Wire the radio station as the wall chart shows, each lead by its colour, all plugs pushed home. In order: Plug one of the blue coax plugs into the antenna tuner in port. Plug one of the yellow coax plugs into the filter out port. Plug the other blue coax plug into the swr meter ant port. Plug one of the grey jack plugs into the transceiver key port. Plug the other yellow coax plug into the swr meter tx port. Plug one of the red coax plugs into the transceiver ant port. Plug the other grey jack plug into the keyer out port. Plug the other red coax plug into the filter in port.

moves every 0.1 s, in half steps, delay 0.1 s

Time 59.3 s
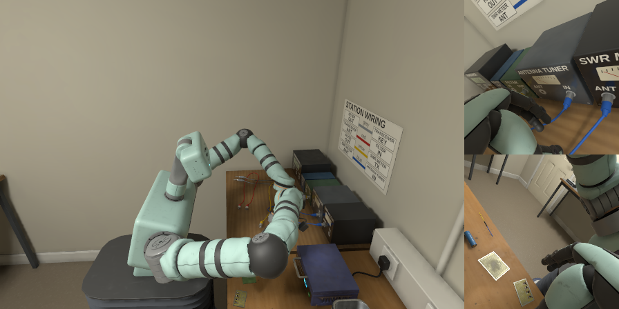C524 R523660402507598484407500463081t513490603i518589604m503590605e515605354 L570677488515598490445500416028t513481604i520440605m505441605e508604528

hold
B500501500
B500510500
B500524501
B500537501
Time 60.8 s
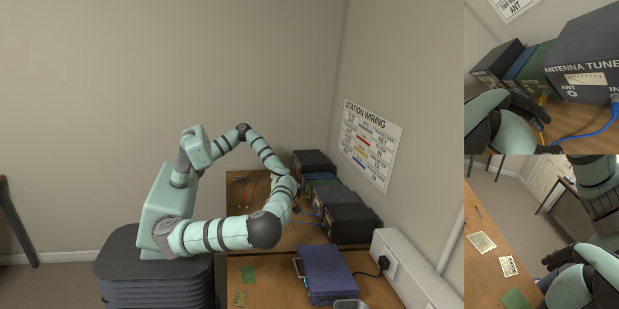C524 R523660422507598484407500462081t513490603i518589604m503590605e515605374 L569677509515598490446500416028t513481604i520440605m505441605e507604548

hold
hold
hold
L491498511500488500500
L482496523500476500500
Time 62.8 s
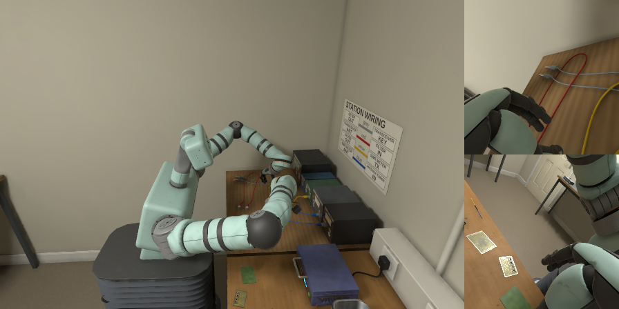C524 R523660422507598484407500462081t513490603i518589604m503590605e515605374 L540677550509598515586500449028t513481604i520440605m505441605e497606564

L464498550500444500500
L462498550500442500500
L462496550500442500500
L461496549502444499500
L463498548502444499500
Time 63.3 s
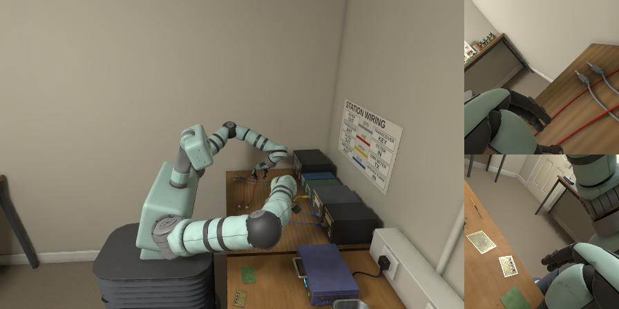C524 R523660422507598484407500462081t513490603i518589604m503590605e515605374 L530677564500598517600499501028t513481604i520440605m505441605e487610574

L464498550501442502500
L462496550501442502500
L462496550500444500500
L461498549500444500500
L463502548500442500500
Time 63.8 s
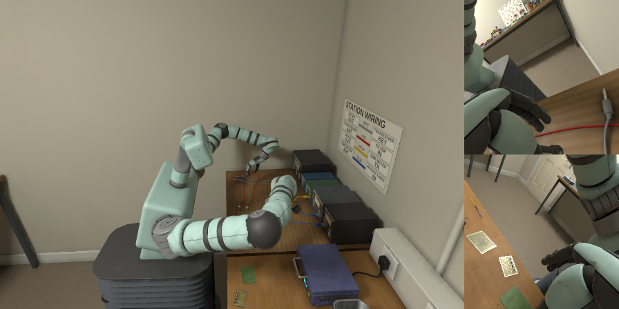C524 R523660422507598484407500462081t513490603i518589604m503590605e515605374 L519677578491598515585500553028t513481604i520440605m505441605e475614583

L463506548500442500500
L465514547502444499500
L468524544502444499500
L472534537500444500500
L477540526500446500500
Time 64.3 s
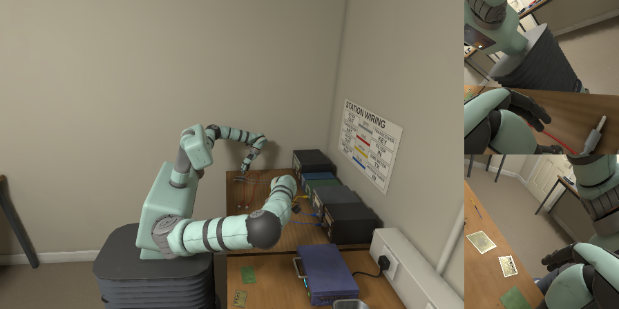C524 R523660422507598484407500462081t513490603i518589604m503590605e515605374 L510685591484598506540501592028t513481604i520440605m505441605e464618587

L485534518502458499500
L490524509502470499500
L494512502499484498500
hold
hold
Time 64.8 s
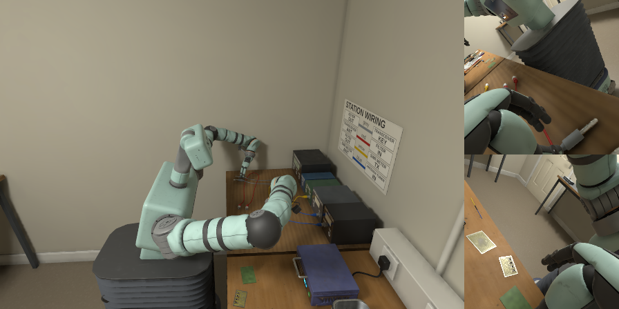C524 R523660422507598484407500462081t513490603i518589604m503590605e515605374 L508690593483598503521500598028t513481604i520440605m505441605e461620589

hold
hold
hold
L497494497
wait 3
L491506499i500501500
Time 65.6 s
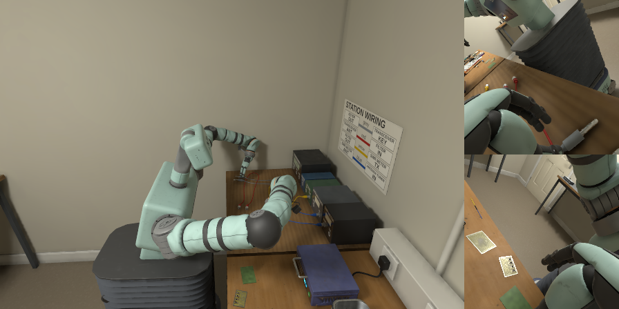C524 R523660422507598484407500462081t513490603i518589604m503590605e515605374 L508690593483599503522500598028t513481604i520440605m505441605e461620589

L485516501t500492499i499505499m500504499
L482526504503502501500t500498500i500503500m500502500
L482532504t500494499i500503499m500503499
L488528502t501484495i499508498m500508497
L494522500t500497500i500502500m500501500
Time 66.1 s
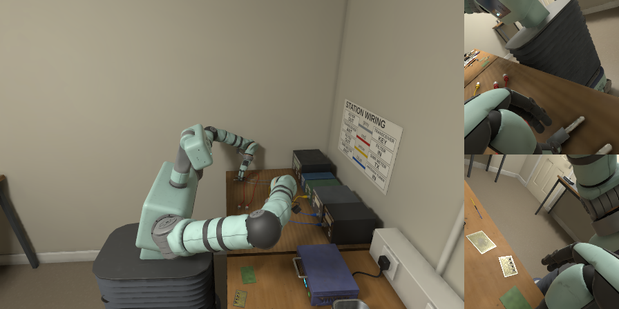C524 R523660422507598484407500462081t513490603i518589604m503590605e515605374 L505697594483598504523500597015t513473603i520446604m505445604e461621589

L497512499t501491498i499505499m500504499
L499506496t499511503i501495501m500496502
Lt499511502i501495501
Lt499511502i501494501
Lt499505501i500498501m500495503
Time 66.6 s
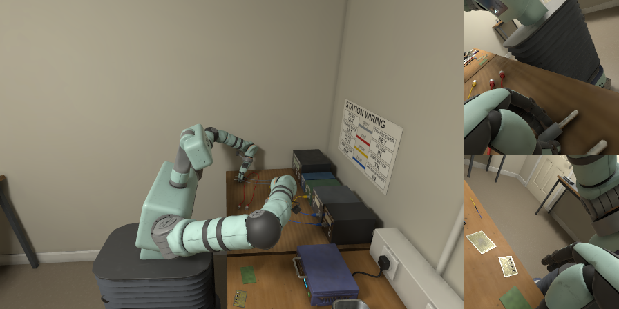C524 R523660422507598484407500462081t513490603i518589604m503590605e515605374 L505700594483598505523500597020t513478604i520443605m505447603e462622589

hold
L497500499i500501500m500494503
Lm501493503
Lt500501500m501492503
hold
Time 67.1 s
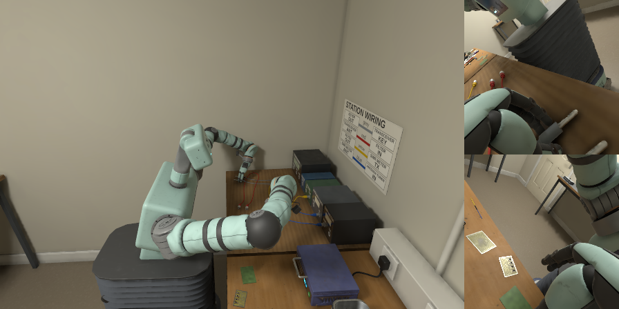C524 R523660422507598484407500462081t513490603i518589604m503590605e515605374 L505699594483598504523499597022t513479605i520443605m505447604e462622589

Lt499500500m501491503
Lt500499500i500501500m500494503
Lt500494500i500505500m500501502
Lm500502501
Lt500494500i500506500m500503501
L498502501500500500500t500494500i500506500m500503501
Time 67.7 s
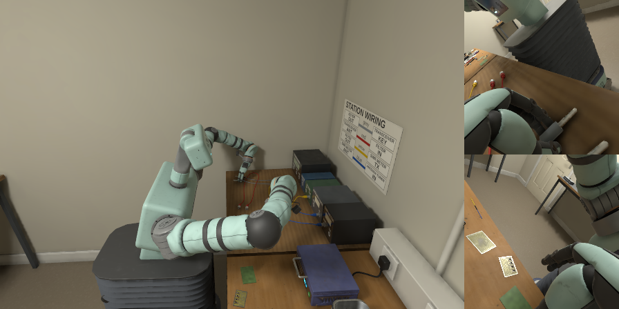C524 R523660422507598484407500462081t513490603i518589604m503590605e515605374 L505699594483598504523500597014t513475605i520448605m505448604e462622589

Lt500494500i500506500m500503501
Lt500500499i499500500m500504501
Lt500495499i499504499m499500500
Lt501489497i499506498m500502499
Lt501484495i499508497m500504498
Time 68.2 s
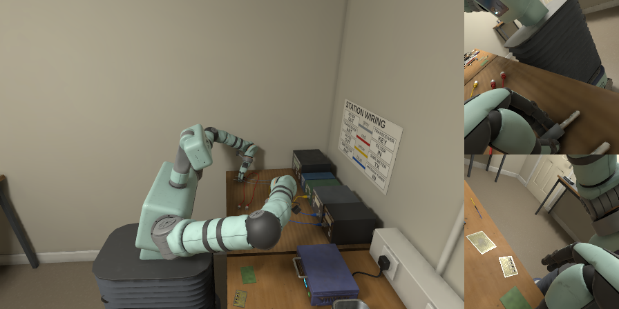C524 R523660422507598484407500462081t513490603i518589604m503590605e515605374 L505699594483598504522500597011t512473605i520450606m505449605e462622589

Lt502484495i498509497m500506498
L498496501
L498486501
L497468499500506500500
L499446496500512500500
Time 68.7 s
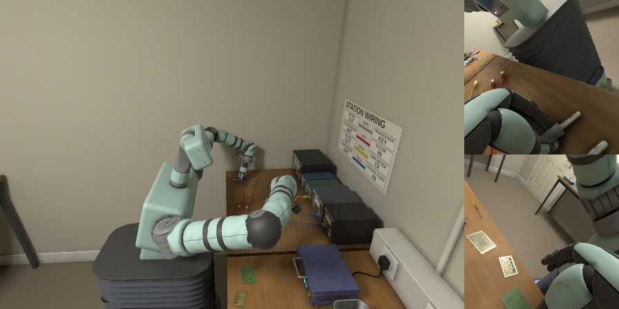C524 R523660422507598484407500462081t513490603i518589604m503590605e515605374 L505698594483598504523500597009t512472605i520450606m506450605e461621589

L503432495500526500500
L511430494500544500500
L523440493501552502500
L532452489501554502500e549488484
L541464489500556500500e560484478
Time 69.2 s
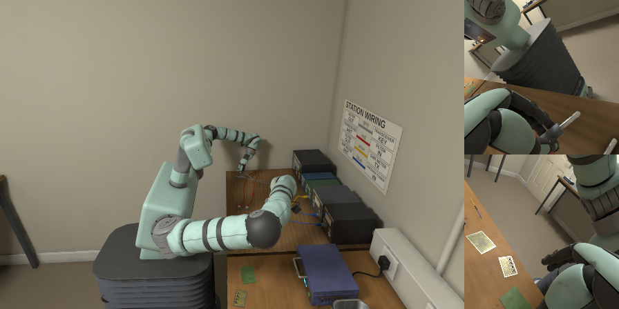C524 R523660422507598484407500462081t513490603i518589604m503590605e515605374 L509682593485598510555500583009t512472605i520450606m506450605e465618587

L542474488500556500500e563486475
L544484488500556500500e563490473
L544492488500556500500e561496474
L542496488500554500500e554494472
L541496489500554500500
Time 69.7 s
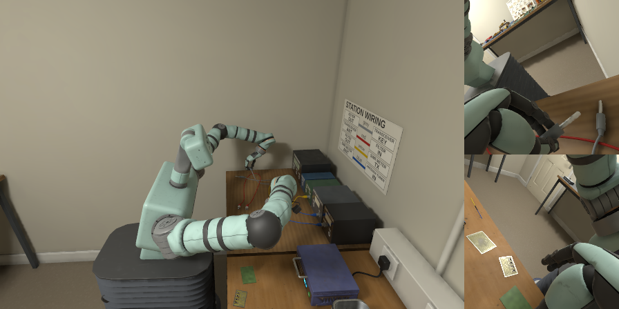C524 R523660422507598484407500462081t513490603i518589604m503590605e515605374 L521678591492599515590500544009t512472605i520451606m506450605e479615581

L541494489500556500500
L541496489500554500500
L541496489500554500500
L541496491500554500500
L539496491500554500500
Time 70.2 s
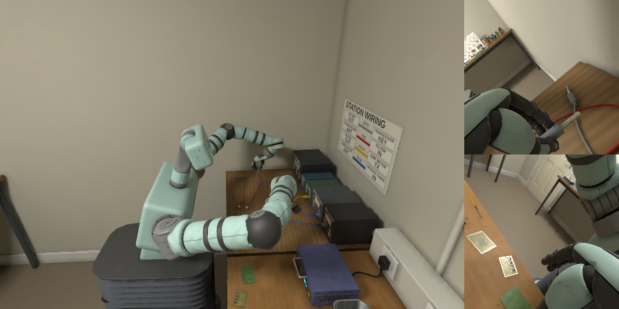C524 R523660422507598484407500462081t513490603i518589604m503590605e515605374 L534678588500599517600501493009t512472605i520451606m506450605e488612574

L539496489499554498500
L539496489499556498500
L541496489500556500500
L541498491500554500500
L543498490499554498500
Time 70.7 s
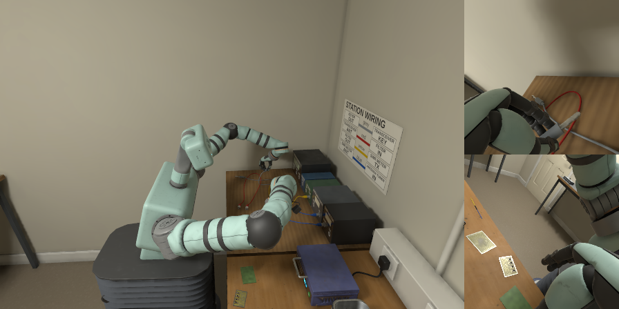C524 R523660422507598484407500462081t513490603i518589604m503590605e515605374 L545678586508599514583501444009t512472605i520451606m506450605e492611571

L544502492499554498500
L544506492500554500500
L546512491500556500500
L546518493499556498500
L543526496499554498500
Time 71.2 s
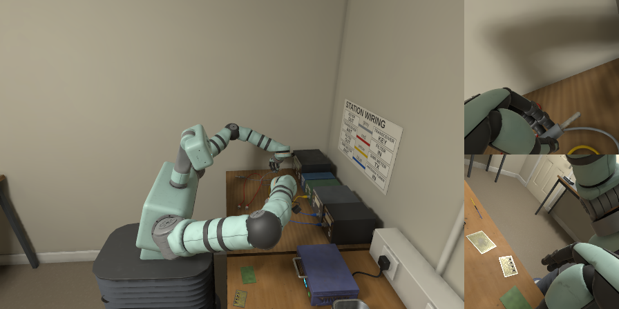C524 R523660422507598484407500462081t513490603i518589604m503590605e515605374 L559681584513599507544501410009t512472605i520451606m506450605e493612571

L542534499500552500500
L534536500500544500500
L523530499499532498500
L513518500499518498500
hold
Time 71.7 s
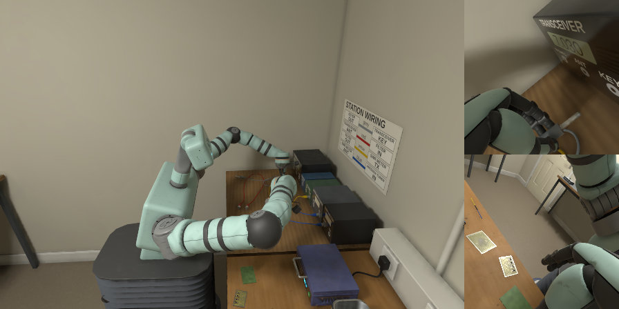C524 R523660422507598484407500462081t513490603i518589604m503590605e515605374 L569691584515599501504501400009t512472605i520451606m506450605e494617572

L497496499499502498500
hold
L497496499t504485495m499506497
L506498498499498498500
L516498499
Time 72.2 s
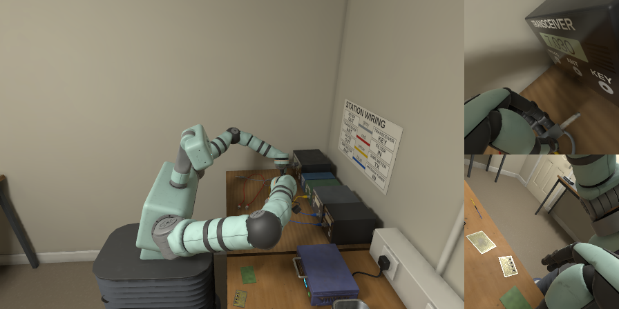C524 R523660422507598484407500462081t513490603i518589604m503590605e515605374 L569691584516599501504500400009t513472605i520451606m505450605e494618572

L528496501501496497500
L537496503501494496500
L536496501501496496500
L525496500501498497500
L517494501
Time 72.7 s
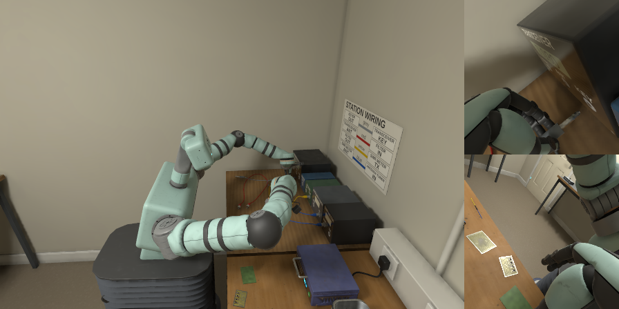C524 R523660422507598484407500462081t513490603i518589604m503590605e515605374 L578691585518598501507500400009t513472605i520450606m505450604e501621566

L513494500
L510496499
L508496499
L506496498
L504496499
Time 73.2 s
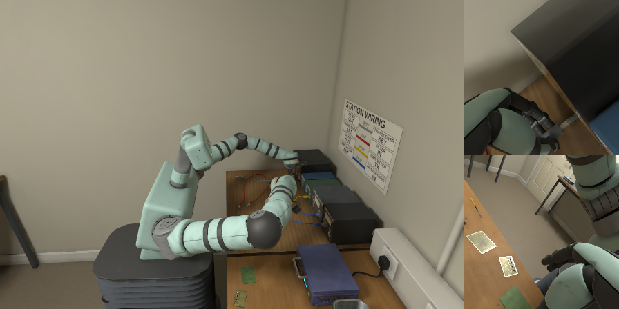C524 R523660422507598484407500462081t513490603i518589604m503590605e515605374 L581691585518598501507500400009t513472605i520451606m505450604e503623564

Lt502485495
hold
L497494499
hold
hold
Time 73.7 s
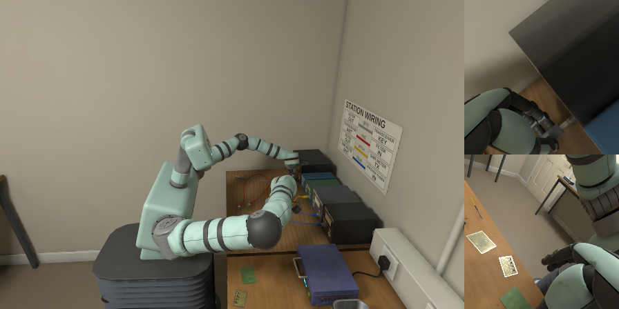C524 R523660422507598484407500462081t513490603i518589604m503590605e515605374 L582691585518598502507500400009t512472605i520451606m505450604e504623564

L506496498
L512496498t504477491i498512495m499509496
L514496498t506469484i497517492m499514493
L516498497
Lt506468484i495516493m500514493
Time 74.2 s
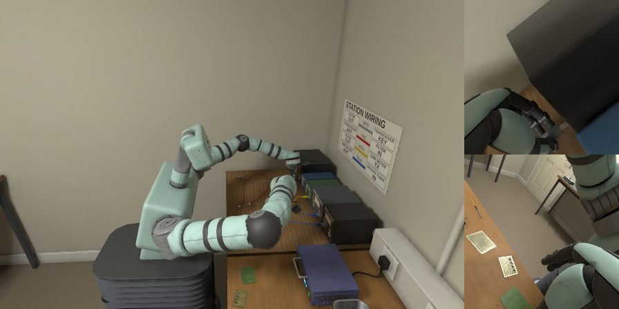C524 R523660422507598484407500462081t513490603i518589604m503590605e515605374 L584691585518598502508500400007t511471605i523452605m504450604e506625561

L505496496
Lt507467483
hold
Lt513468484
Lt515469484i497517493
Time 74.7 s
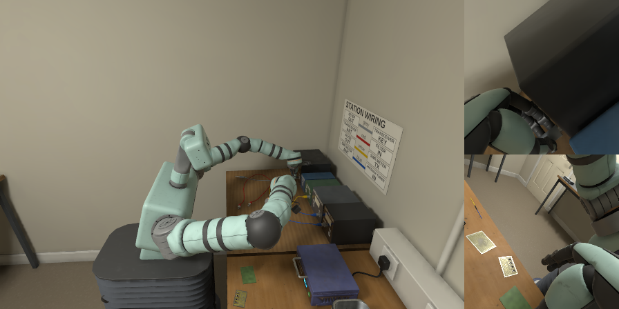C524 R523660422507598484407500462081t513490603i518589604m503590605e515605374 L585691585518598502508500400007t510471604i520452605m504451604e507626560

hold
hold
Li492512495
Lm500512494
hold
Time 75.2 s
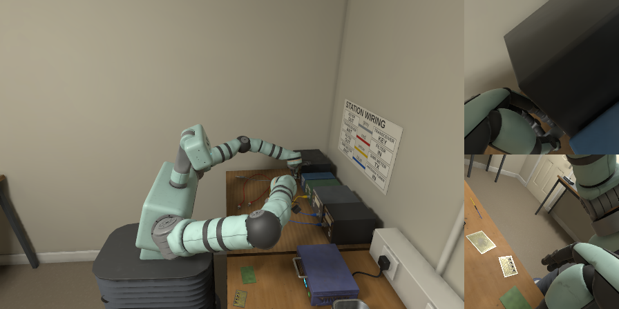C524 R523660422507598484407500462081t513490603i518589604m503590605e515605374 L585691585518598502507500400007t514472605i524452606m504451604e507626560

hold
hold
hold
L508496499
L516496499
L521496499
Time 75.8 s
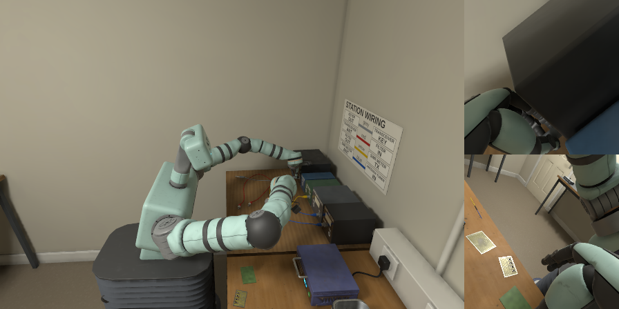C524 R522660422507598484407500462081t513490603i518589604m503590605e515605374 L587691585518598501507500400007t514471605i522452606m504451604e508627559

L521496499
L516496499
hold
L506498498
L499498498t515469484
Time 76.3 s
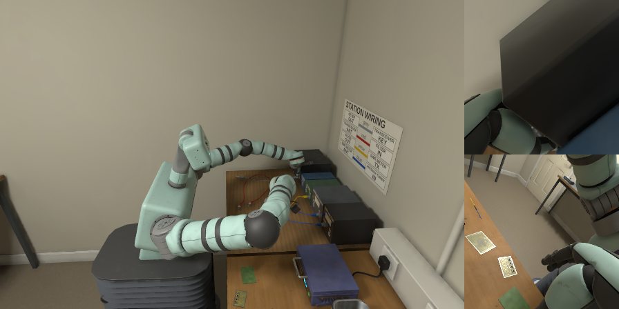C524 R522660422507598484407500462081t513490603i518589604m503590605e515605375 L588691586518598502508500400007t514471605i521453606m504451604e510629557

L493498498
L491498499
L493498498
hold
hold
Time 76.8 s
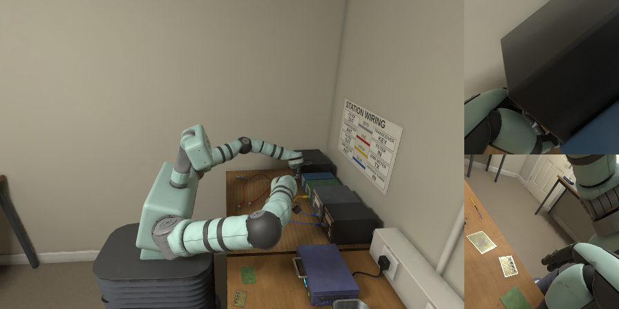C524 R523660422507598484407500462081t513490603i518589604m503590605e515605374 L587691585518598502507500400007t518471605i522452606m504451604e508626559

Lt509476489i497510496m500509495
L497496499t503492498i499504499m500503499
L497492499t500501500i500499500m500499500
L497486499t500501500
L493470498t500501500i500498500m500498500
L487454498t500502500i500497500m500498500
L470444493t498506499i499492499m500493500
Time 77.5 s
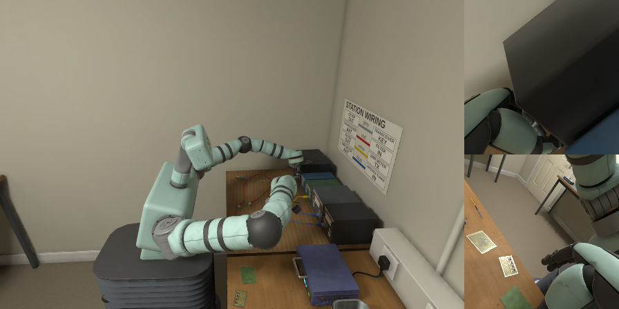C524 R523660422507598484407500462081t513490603i518589604m503590605e515605374 L587687585518598502507500400011t518473605i523450606m505449605e506623560

L458440480t497508499i499490499m500490500
L460456444t496506500i498492500m501493501
L469478405t497504500
L479492385i499499500
L483496377499502503500
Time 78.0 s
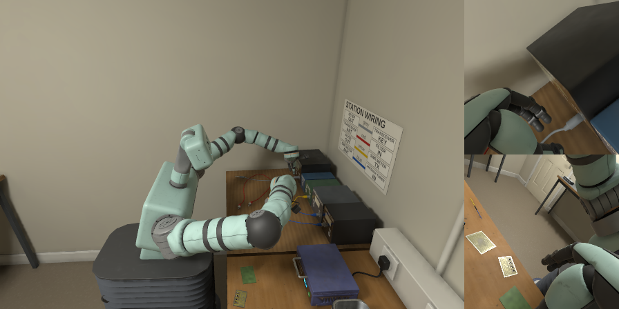C524 R523660422507598484407500462081t513490603i518589604m503590605e515605374 L578677571519598502507501400028t514481605i521440606m505440606e502612562

L485498377t499500500
L485496378
L485498378
L487496378500502500500
L488498380
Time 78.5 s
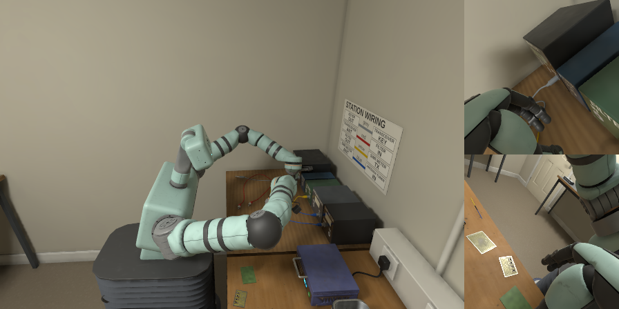C524 R523660422507598484407500462081t513490603i518589604m503590605e515605374 L575677535518598502506501400028t513481605i520440605m506440606e509608548

L486498380
L486496380
L486496380498502501500
L485496385
L485498391
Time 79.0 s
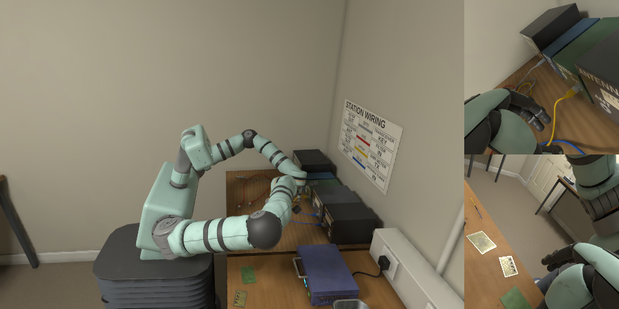C524 R523660422507598484407500462081t513490603i518589604m503590605e515605374 L572677505518598501505501400028t513481605i520440605m506440606e516608527

L488498413
L493496439
L494496470
L496498493
hold
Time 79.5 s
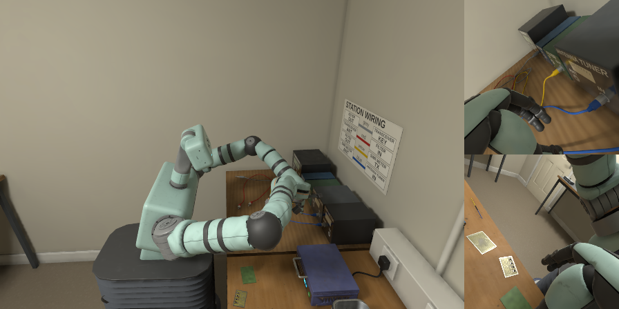C524 R523660422507599484407500462081t513490603i518589604m503590605e515605374 L570677487518598501505500400028t513481605i520440605m506440606e517609516

hold
hold
hold
L499496503
L499498504
hold
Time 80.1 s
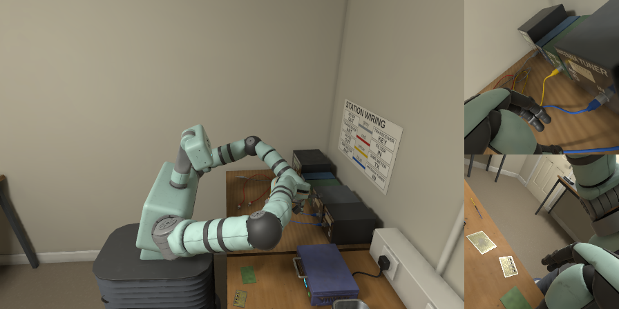C524 R523660422507598484407500462081t513490603i518589604m503590605e515605374 L570677488518598501505500400028t513481605i520440605m506440606e517609516

hold
hold
B500503500
B500511500
L497496505 B500523500
B500534500
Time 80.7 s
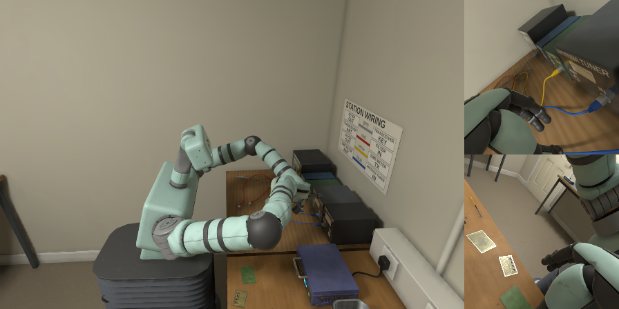C524 R523661424507599485407500462081t513490603i518589604m503590605e515605379 L570677490518598501505501400028t513481605i520440605m506440606e517609522

B500544501
B500553501
B500559500
B500563500
B500565501
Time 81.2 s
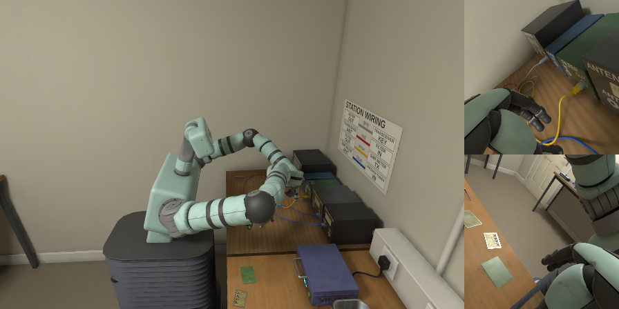C524 R521660456507599484407500462081t513490603i518589604m503590605e514605409 L569677522518598501505500400028t513481605i520440605m506440606e516609551

B500564501
B500561500
B500556500
B501549501
B501539501
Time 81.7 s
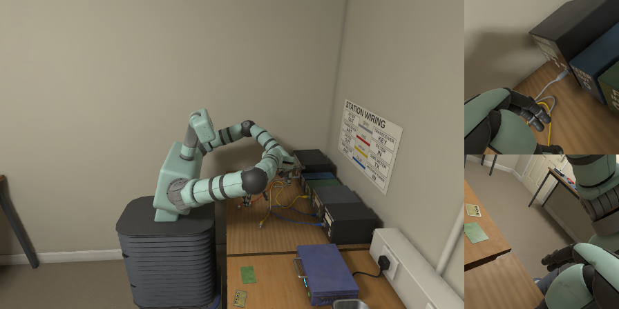C524 R520660486507598484408500462081t513490603i518589604m503590605e513605441 L567677553518598501505500400028t513481605i520440605m506440606e514609583

B500528500
B500517500
hold
hold
hold
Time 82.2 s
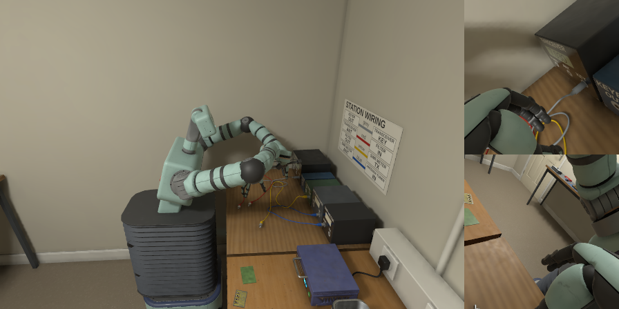C524 R520660497507598484408500462081t513490603i518589604m503590605e513605449 L567677563518598501505500400028t513481605i520440605m506440606e514609591

hold
hold
hold
hold
hold
